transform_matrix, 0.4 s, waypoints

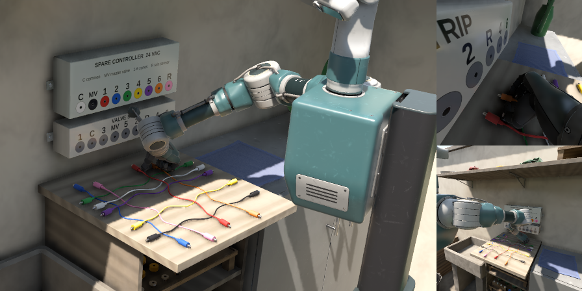R 661 -347 1, 45 -14 -88, -29 -96 0, 10, tips 17 29 107, 18 65 107, 6 43 74, -10 40 66, -21 39 60. Base. Camera -290 1286 864, 39 -84 -38, -89 -45 9
matrix: 0.846 -0.290 0.447 0.661 -0.254 -0.957 -0.139 -0.347 0.468 0.004 -0.884 0.001; gripper: 0.010; thumb: 0.017 0.029 0.107; index: 0.018 0.065 0.107; middle: 0.006 0.043 0.074; ring: -0.010 0.040 0.066; little: -0.021 0.039 0.060
base: 0.000 0.000 0.000

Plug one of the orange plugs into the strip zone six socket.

matrix: 0.844 -0.292 0.450 0.662 -0.256 -0.956 -0.141 -0.348 0.471 0.004 -0.882 -0.008; gripper: 0.007; thumb: 0.018 0.032 0.105; index: 0.018 0.062 0.107; little: -0.020 0.038 0.060
base: 0.000 0.001 0.000
